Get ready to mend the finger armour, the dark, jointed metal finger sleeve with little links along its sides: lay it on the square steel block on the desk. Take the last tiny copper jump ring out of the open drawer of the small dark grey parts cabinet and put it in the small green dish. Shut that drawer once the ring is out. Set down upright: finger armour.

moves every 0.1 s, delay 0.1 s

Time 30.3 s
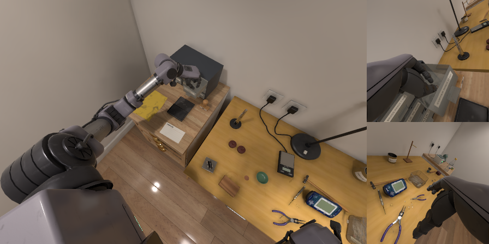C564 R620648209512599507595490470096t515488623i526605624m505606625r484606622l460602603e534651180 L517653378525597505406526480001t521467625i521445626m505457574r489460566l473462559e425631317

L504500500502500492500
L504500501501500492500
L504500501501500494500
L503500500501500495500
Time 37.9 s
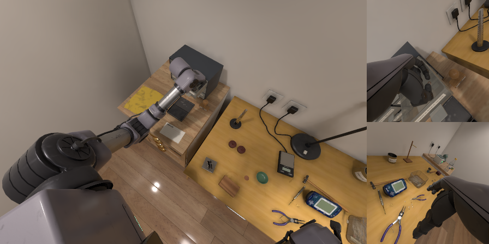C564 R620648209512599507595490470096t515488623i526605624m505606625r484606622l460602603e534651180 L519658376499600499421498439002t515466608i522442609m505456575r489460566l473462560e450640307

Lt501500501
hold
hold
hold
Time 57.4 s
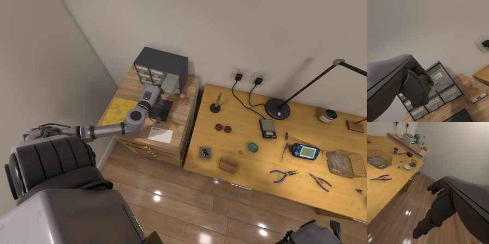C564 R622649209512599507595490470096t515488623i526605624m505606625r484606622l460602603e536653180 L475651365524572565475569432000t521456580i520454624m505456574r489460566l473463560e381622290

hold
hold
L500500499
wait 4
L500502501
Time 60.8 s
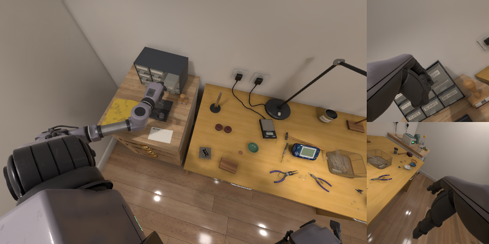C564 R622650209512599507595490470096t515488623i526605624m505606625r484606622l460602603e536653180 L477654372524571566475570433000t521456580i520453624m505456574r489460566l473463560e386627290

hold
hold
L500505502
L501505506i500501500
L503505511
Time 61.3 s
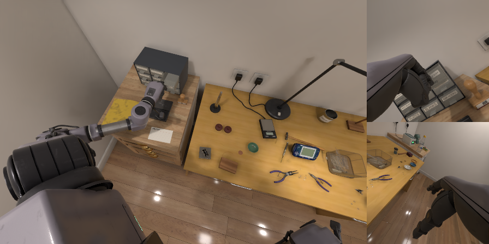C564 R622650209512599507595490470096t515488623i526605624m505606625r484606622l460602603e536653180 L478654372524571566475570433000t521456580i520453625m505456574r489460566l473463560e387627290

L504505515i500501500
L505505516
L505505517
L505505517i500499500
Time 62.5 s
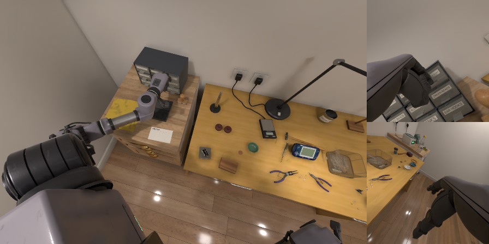C564 R622649209512599507595490470096t515488623i526605624m505606625r484606622l460602603e536653180 L483654387524571566475570433000t521456580i521451625m505456574r489460566l473463560e396633295

L500506505i500503499
L500507505
L500506505i500499500
L500506505i500501500
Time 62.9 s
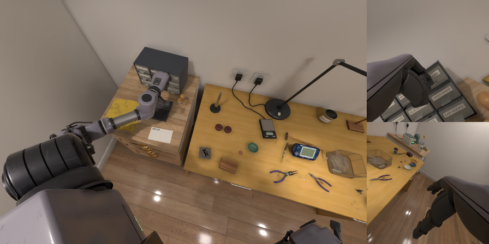C564 R622649209512599507595490470096t515488623i526605624m505606625r484606622l460602603e536653180 L484654388524571566475570433000t521456580i520452624m505456574r489460566l473463560e397634296

L501506505i500501500
L501506505i499507497
L501506505
L500507505
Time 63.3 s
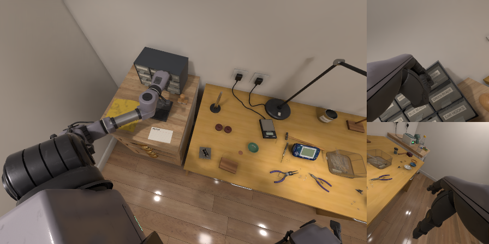C564 R622650209512599507595490470096t515488623i526605624m505606625r484606622l460602603e536653180 L484654390524571566475570433000t521456580i520454624m505456574r489460566l473463560e399634296

Li500503499
L499508503i500503499
Li500504498
Li500505498
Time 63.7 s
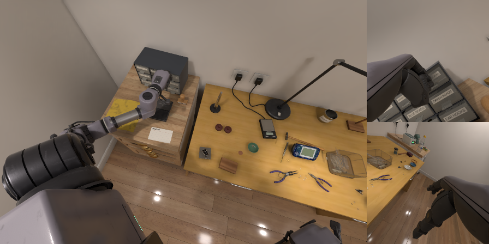C564 R622650209512599507595490470096t515488623i526605624m505606625r484606622l460602603e536653180 L484653390525571566475570433000t521456580i520457622m505456574r489460566l473463560e399634297

Li500505498
L500500498500500500500i500505497
L498499494499500501500
L495496490i500504498
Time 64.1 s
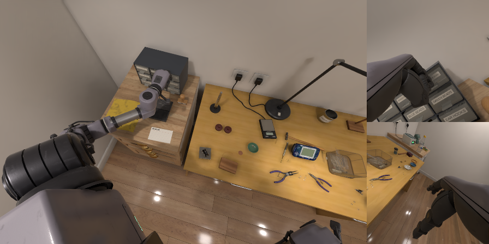C564 R622650209512599507595490470096t515488623i526605624m505606625r484606622l460602603e536653180 L485653390525571566475570433000t521456580i520459622m505456574r489460566l473463560e399634297

L490489480
L487481470i500496503
L486479463i501492504
L486480461
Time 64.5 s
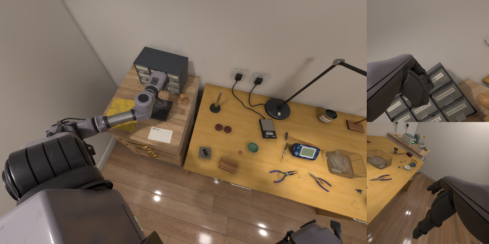C564 R622649209512599507595490470096t515488623i526605624m505606625r484606622l460602603e537653180 L481649382524572565474570433000t521456580i520461621m505456574r489460566l473463560e390626298

L488483465i500495502
L491486474
L495492485
hold
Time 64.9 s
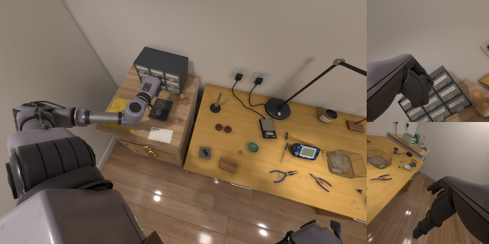C564 R622649208512599507595490470096t515488623i526605624m505606625r484606622l460602603e537653180 L475641368524572565474570433000t521456580i520453625m505456574r489460566l473463560e379604306

L500500499
hold
hold
hold
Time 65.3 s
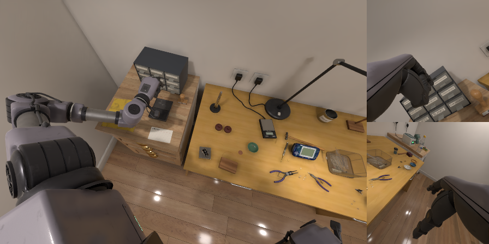C564 R622649209512599507595490470096t515488623i526605624m505606625r484606622l460602603e536653180 L475641366524572565474570433000t521456580i520453625m505456574r489460566l473463560e379601309

Lt500499501i500498500
Lt499501516i501485504m500499509r500501503
Lt497516537i503466505m500488532r501501521l501502512
Lt495544541i504457502m500459547r499477548l499492536
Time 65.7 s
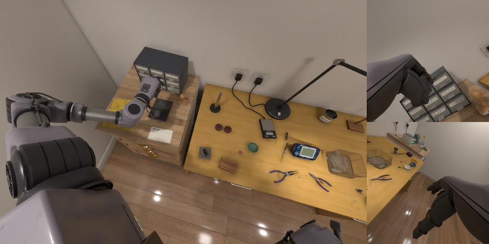C564 R622649209512599507595490470096t515488623i526605624m505606625r484606622l460602603e536653180 L475641366524572565474569433000t520456591i521443627m505456581r489461569l473463561e379601309

Lt496549525i504463497m500446537r496442549l493461547
Lt497539505i503474495m500454517r495441530l488441530
Lt499519497m500474502r497462506l489447505
Lr498482498l495477496
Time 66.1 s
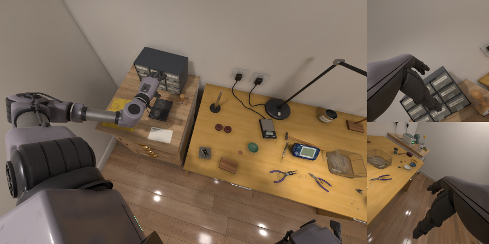C564 R622649209512599507595490470096t515488623i526605624m505606625r484606622l460602603e536653180 L475641367524572565474569433093t515508624i526399626m505401626r485406623l464417610e379601309

Ll498491497
Ll499496498
Lm500499500l499496498
Ll499497498
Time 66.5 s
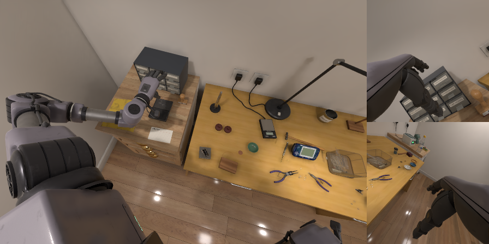C564 R622649209512599507595490470096t515488623i526605624m505606625r484606622l460602603e536653180 L475641367524572565474570433096t515512623i526394624m505394625r484394621l461400604e379601309

Ll500498499
Ll500499500
hold
hold
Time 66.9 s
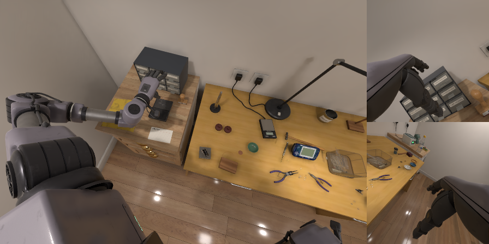C564 R622649209512599507595490470096t515488623i526605624m505606625r484606622l460602603e536653180 L475641366524572565474570433096t515512623i526394624m505394625r484394621l460397603e379601309

hold
hold
hold
hold
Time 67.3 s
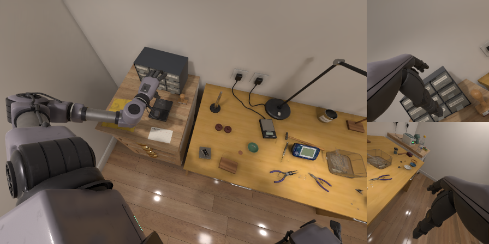C564 R622649209512599507595490470096t515488623i526605624m505606625r484606622l460602603e536653180 L475641367524572565474570433096t515512623i526394624m505394625r484394621l460399603e379601309

hold
hold
hold
hold
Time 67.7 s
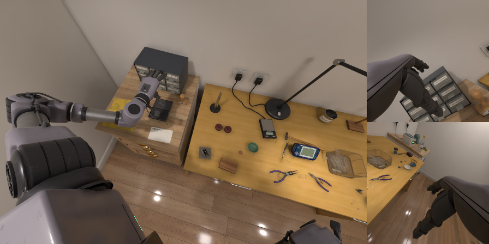C564 R622649209512599507595490470096t515488623i526605624m505606625r484606622l460602603e536653180 L475641367524572565474570433096t515512623i526394624m505394625r484394621l460399603e379601309

done
